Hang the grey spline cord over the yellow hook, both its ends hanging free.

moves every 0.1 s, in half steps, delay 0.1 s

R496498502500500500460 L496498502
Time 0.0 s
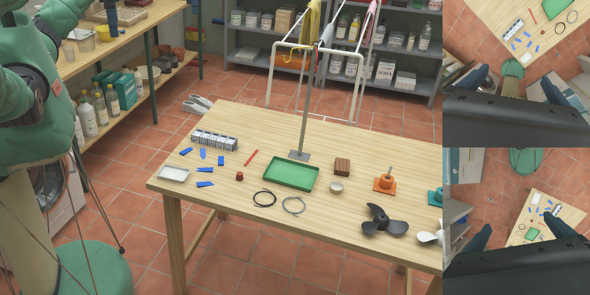C536 R433592510500600500477500597110e390551392 L478606602500600500523500403110e403570702

R500508496500504500460
R505526482500510500460
R514548468500516500460
R522568451500524500461
R527580442500528500500
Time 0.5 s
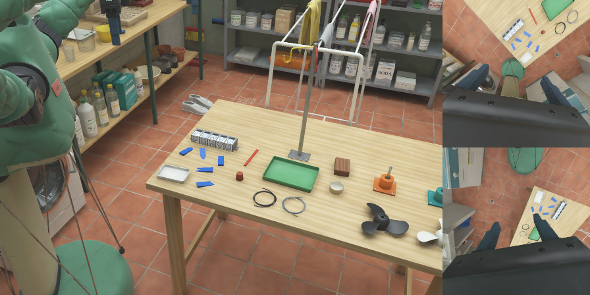C536 R436599505500600500486500599070e390555389 L478606603500600500523500403110e403570702

R528586440499530498500
R529588442499530498500
R527586442499530498500
R527588442500530500500
R527588442500530500500
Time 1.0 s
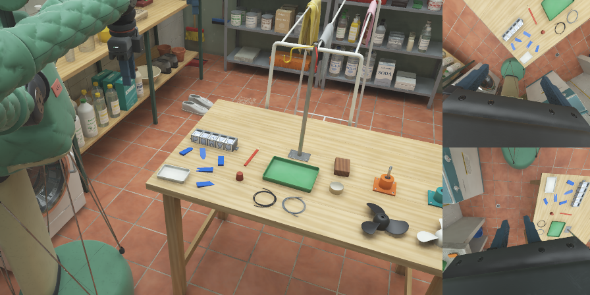C536 R444623489500600500513500599032e392576376 L478606602500600500523500403110e403570702

R529586442497530499500
R528586440497530499500
R526582443499528498500
R523574448499526498500
R523566453499524498500
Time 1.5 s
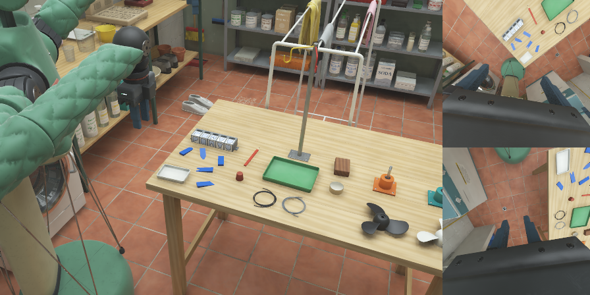C536 R452648472500600501540500592032e396619363 L478606602500600500523500403110e403571702

R520556461497520499500e526658495
R515546469498516501500
R512540473498514501500
R513544470497516499500 L495498504
R518550466497520499500e487580510
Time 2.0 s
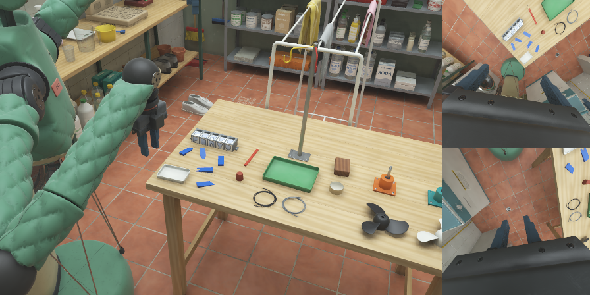C536 R458661464500600500554500584032e401661365 L478606602500600500523500403110e403570703

R525560463497524499500e473558503
R533568462500528500500e465548500
R544578461500532500500
R553586466500536500500e476518500
R561584474497538499500e488484492
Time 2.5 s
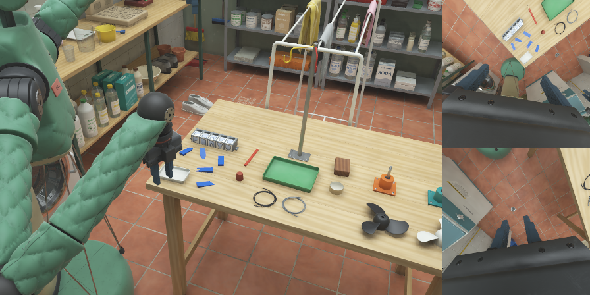C536 R467679455499600501572500570032e395675367 L478606602500600500523500403110e403570703

R567580484497540499500e506474493 L497498503
R572574495499538498500e525466498
R570564505499536498500e538448497
R559546509499530498500e543442499
R549532512501524497500e541480508
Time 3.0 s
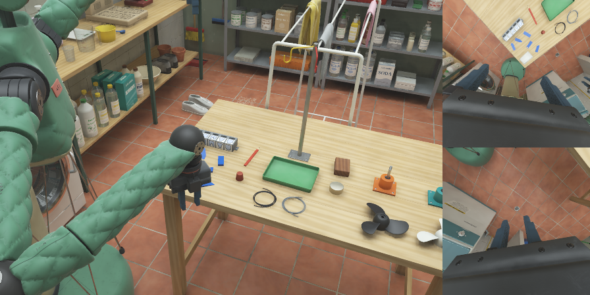C536 R486700453499600499592501540032e398667365 L478606602500600500523500403110e403571703

R542526512501520497500
R548530516501524497500
R559534527499528498500
R569536538499528498500
R580534548500530500500e584610583
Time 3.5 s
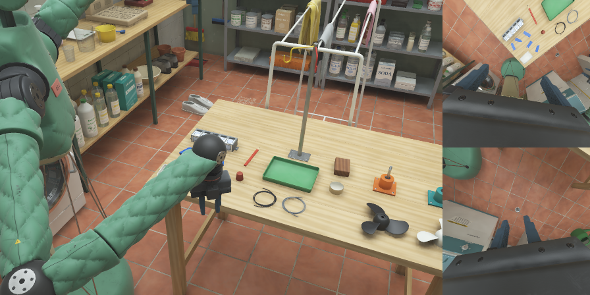C536 R499708457499600500598501521032e407677371 L478606602500600500523500403110e403570703

R586532557500534500500e588604593
R585528566499534498500e591570589
R585522570499532498500e595518572
R585516570499530498500e592502567
R584516568499530498500e585522581
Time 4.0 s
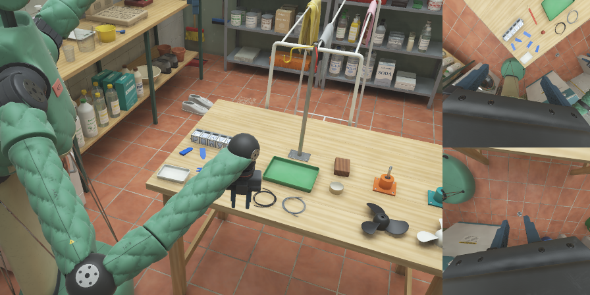C536 R524717475499600500599501489032e433695394 L478606603500600500523500403110e402570703

R585518570501530497500
R586518572501530497500
R586518572499530498500e579506588
R586518572499530498500e577496587
R585516570499532498500e572504595
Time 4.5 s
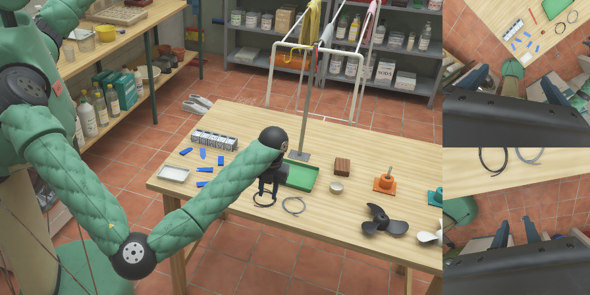C536 R545723491499600499594501465032e449700412 L478606602500600500523500403110e402570702

R583520571502530499500e567498595
R582524569502530499500e569474583
R584530562501530497500e563476586
R577548552499526498500
R570568541499518498500
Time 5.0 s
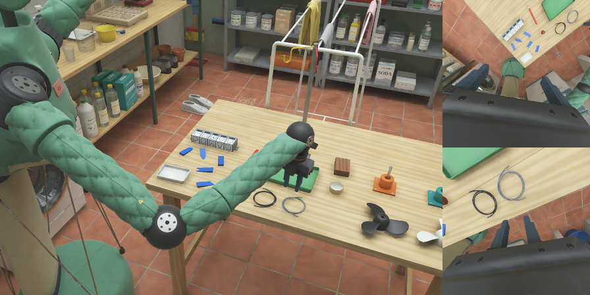C536 R569732510499600500580501440032e468696437 L478606602500600500523500403110e402570702

R556580524501510497500
R547584512
R529568503
R517544499
R506522498
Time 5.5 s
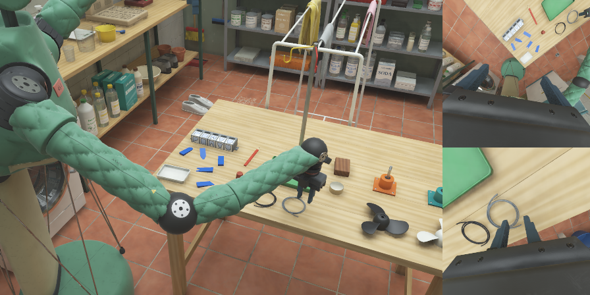C536 R580750514499600500577501436032e471699448 L478606603500600500523500403110e402570702

R499506498
hold
hold
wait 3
R496492500
hold
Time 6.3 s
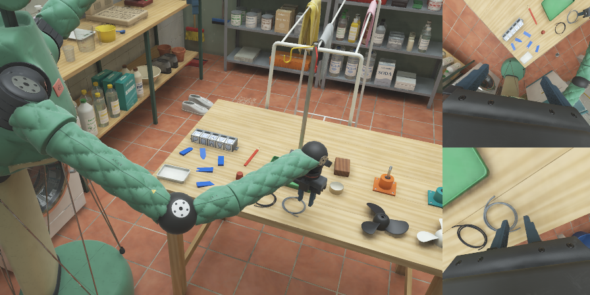C536 R581752514500600500577500436032e471700449 L478606602500600500523500403110e402570702

hold
hold
R494516502
R493534503
R492540501
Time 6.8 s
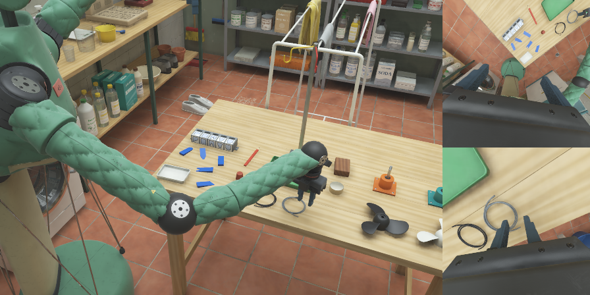C536 R580754514500600500577500436032e471701449 L478606602500600500523500403110e402570702

R494534501
R496528502
R496522502
R496510502
hold
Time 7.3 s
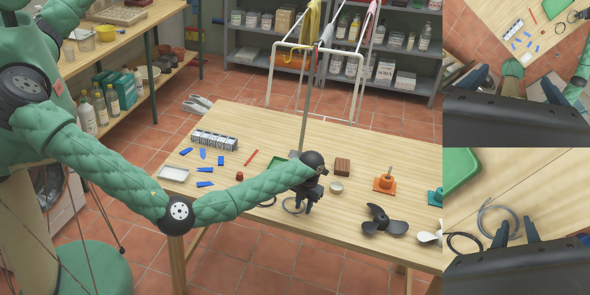C536 R580762514500600500577500436032e470703450 L478606602500600500523500403110e402570702

hold
hold
R498498501500500500468
Re507506525
hold
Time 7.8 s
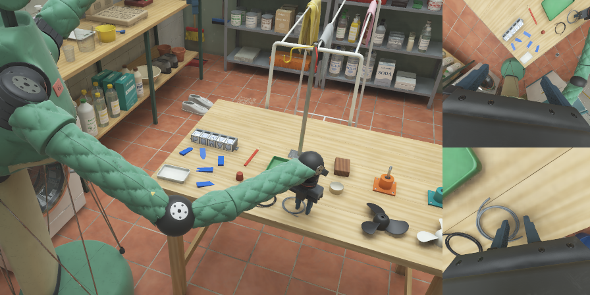C536 R580762514500600500577500436020e470703450 L478606602500600500523500403110e402570702

hold
R496496502
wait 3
R496476502
R496450502
R496424502500494500500
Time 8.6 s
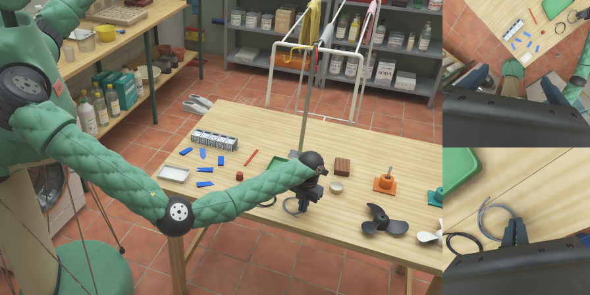C536 R580761514500600500577500436004e469704450 L478606602500600500523500403110e402570702

R494410502500488500500
R491396504500484500500
R490388507500482500500e521466508
R484384513500482500500
R478388520499482503500
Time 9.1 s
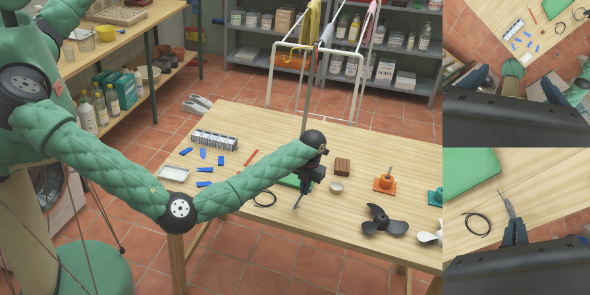C536 R578735515501600500584500446004e473694445 L478606602500600500523500403110e402570702

R469390529498480501500
R459396537500480500500e522456506
R452404545500480500500e525432493
R447404549501480502500e529408487
R446410552501482502500e528410494
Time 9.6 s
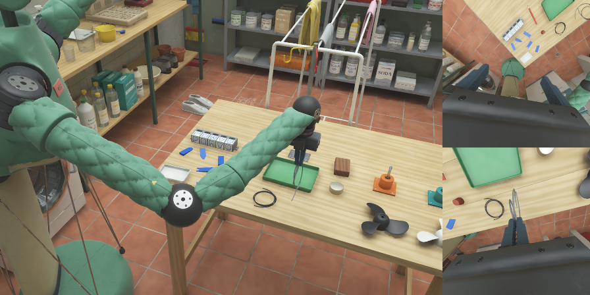C536 R570711523501600499592499460004e476683442 L478606602500600500523500403110e402570702

R444410557501482502500e528410503
R446414561501482502500e526412510
R449414563503482501500e527422523
R453418568500482500500e525430533
R457418571500480500500e526424541
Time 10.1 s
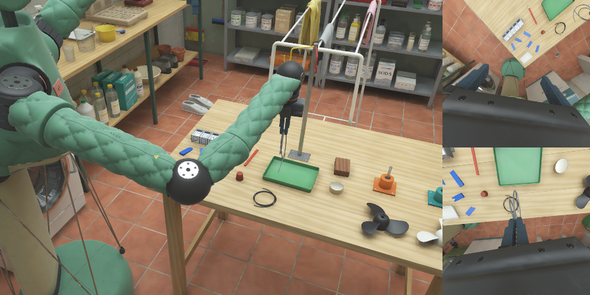C536 R557689537500600500597500476004e481660439 L478606602500600500523500403110e402570702

R459416577500480500500e529418551
R463420575501482502500e526420556
R466422578501482502500e524428560
R468420582502480499500e523436568 Le514502496
R470426581500480500500e518430573
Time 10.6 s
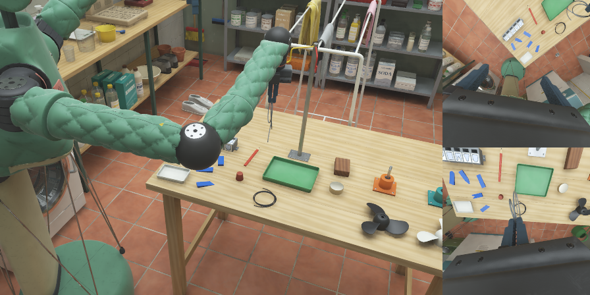C536 R548669556500600500600500493004e487638449 L478606603500600500523500403110e402570702

R472424582500482500500e518436577 Le512510497
R480418580500480500500e516446582
R491418576502478499500e512434584
R511426561502480499500e506436580
R528430545502484499500e506456578
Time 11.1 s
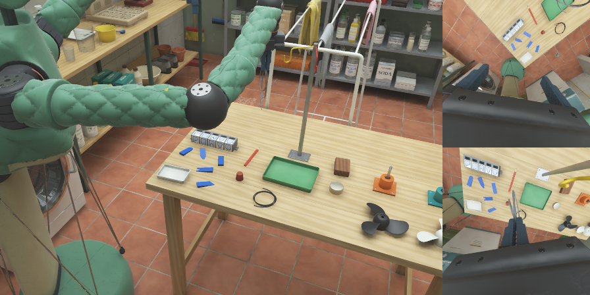C536 R543649578500600500599500512004e490620465 L478606603500600500523500403110e402569702

R534442529500488500500e503472568
R530462513499492498500e503484553
R517480504501494497500
R504492498
R498496496500500500500
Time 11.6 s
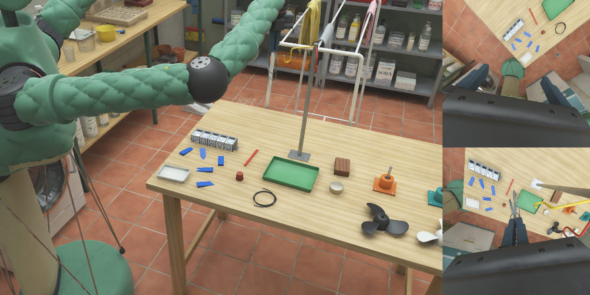C536 R550637585500600500598500522004e491611477 L478606603500600500523500403110e402570702

hold
hold
hold
hold
hold
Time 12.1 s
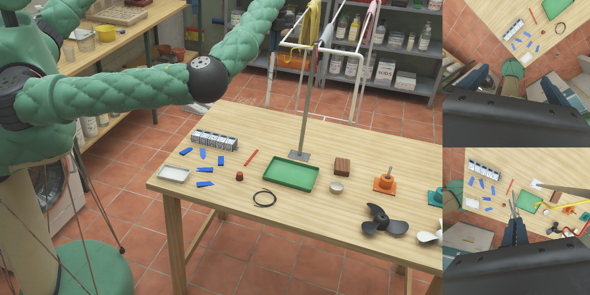C536 R550637585500600500598500522004e491611477 L478606603500600500523500403110e402570702

R498498494
hold
hold
hold
hold
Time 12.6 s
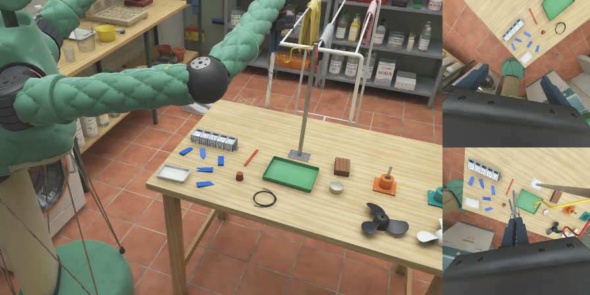C536 R550637585500600500598500522004e491611477 L478606603500600500523500403110e402570702

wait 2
R513496501
R532496504
R544498507
R547498508
R543502510
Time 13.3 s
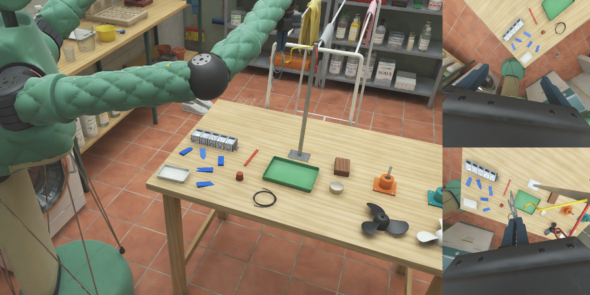C536 R559637586499600500598501522004e491611483 L478606603500600500523500403110e402570702

R537506506
R523518503
R508528499
R500534496
R498534496
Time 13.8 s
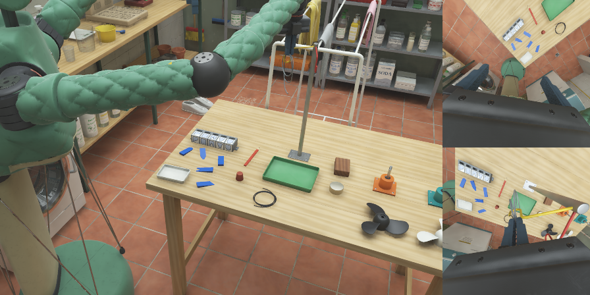C536 R565642588500600499598500522004e492613487 L478606603500600500523500403110e402570702

R497532497
R497528499
R497516499
hold
hold
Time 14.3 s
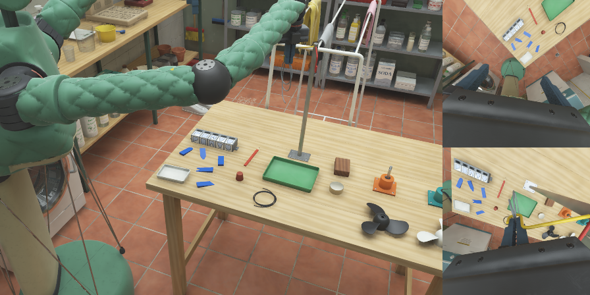C536 R565650588500600500598500522004e492617486 L478606603500600500523500403110e402570702

hold
hold
hold
hold
hold
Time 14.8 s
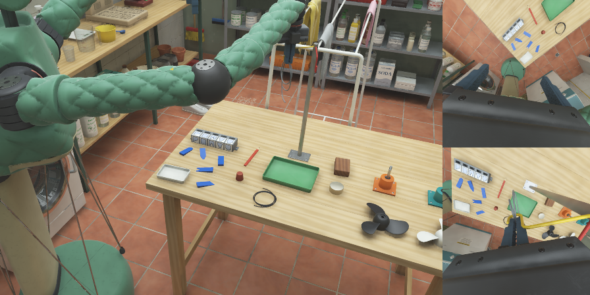C536 R565649588500600500598500522004e492617486 L478606603500600500523500403110e402570702

R497498497
R497498497500500500536
hold
hold
hold
hold
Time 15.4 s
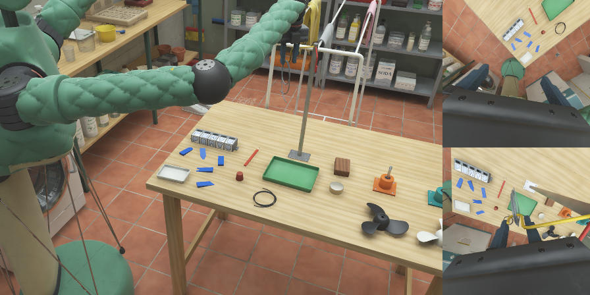C536 R565650588500600499598500522040e492617486 L478606603500600500523500403110e402570702

hold
R498488494
R499468487
R493448479
R480436469
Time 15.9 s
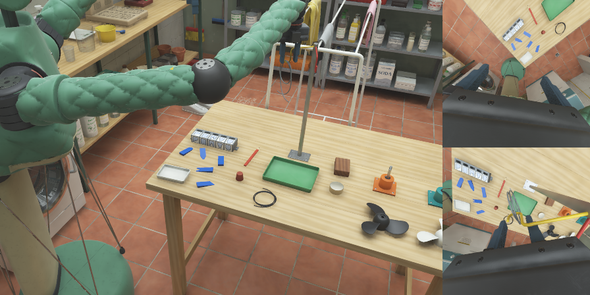C536 R565647587500600499598500522040e492616485 L478606603500600500523500403110e402570702

R461432460
R442434451e489466455
R428442449e483456442
R427446447e481458441
R434454454e482460453
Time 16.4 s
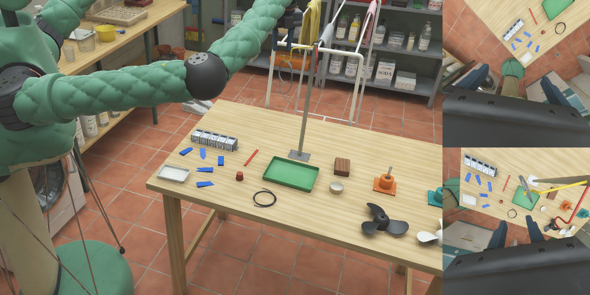C536 R554632577500600500598500522040e489606472 L478606603500600500523500403110e402570702

R451466467e483462470
R467478479
R483490492
R495496498 L498498501
L498498501
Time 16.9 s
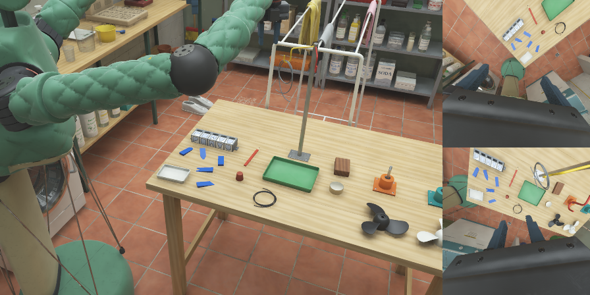C536 R543625570500600500598500522040e484597461 L478606603500600500523500403110e402570702

hold
hold
hold
R493494499
hold
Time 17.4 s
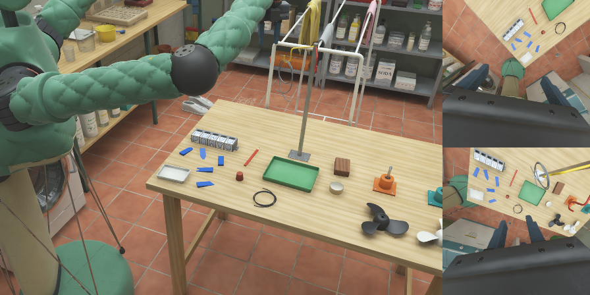C536 R543624570500600500598500522040e484597461 L478606603500600500523500403110e402570702

hold
hold
hold
hold
hold
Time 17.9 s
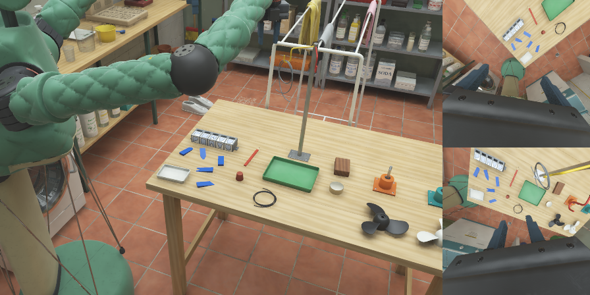C536 R543624570500600500598500522040e484597461 L478606603500600500523500403110e402570702

R497496499
hold
hold
hold
hold
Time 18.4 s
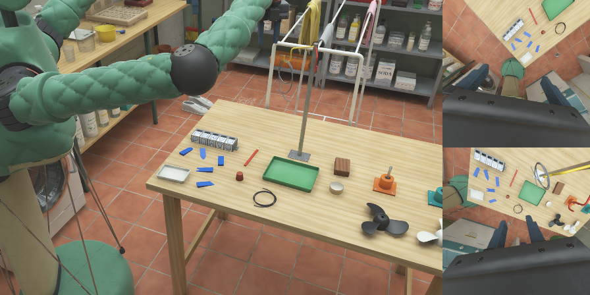C536 R543624570500600500598500522040e484597461 L478606603500600500523500403110e402570702

done
